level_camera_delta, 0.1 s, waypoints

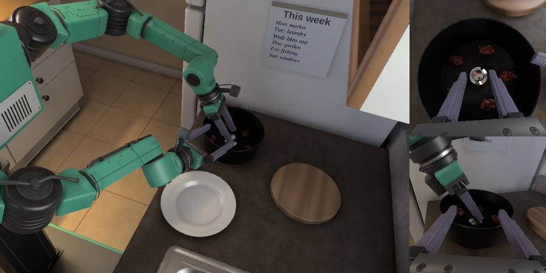R 94 681 642, 67 17 72, 73 0 -68, 80. L 139 726 699, 50 86 -14, -26 0 -96, 42. Camera 769, 6 73 68, 100 -8 0

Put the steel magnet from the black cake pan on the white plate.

R500504500499500500500 L504511498500500499500
